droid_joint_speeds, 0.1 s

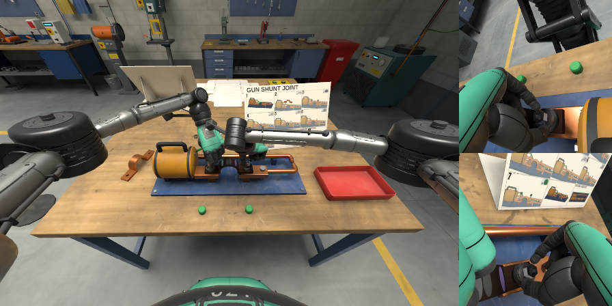R joints 83 27 -93 104 46 -101 115, 480 -67 105, 0 0 -100, 78 -63 0, 11, tips 15 28 124, 15 66 126, 7 43 74, -10 40 66, -21 39 60. L joints 85 19 -91 57 119 -98 -113, 479 73 105, -1 1 -100, 88 47 0, 12, tips 15 -28 124, 15 -66 125, 7 -43 72, -10 -41 66, -21 -40 59. Torso joints 333. Base. Head 0 42. Camera 103 0 521, 71 0 -70, 0 -100 0

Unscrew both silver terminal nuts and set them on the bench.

[0.00, 0.04, -0.04, 0.07, -0.10, 0.07, -0.02, 0.95, 0.000, 0.000, 0.000, 0.000, -0.019, 0.001, 0.000, 0.000, 0.000, 0.000, 0.000, 0.000, 0.000, 0.000, 0.000, 0.00, 0.10, 0.01, 0.13, -0.03, 0.11, 0.07, 0.94, 0.000, 0.000, 0.000, 0.000, 0.000, 0.000, 0.000, 0.000, 0.000, 0.000, 0.000, 0.000, 0.000, 0.000, 0.000, 0.000, 0.000, 0.000, 0.00, 0.00, 0.00]
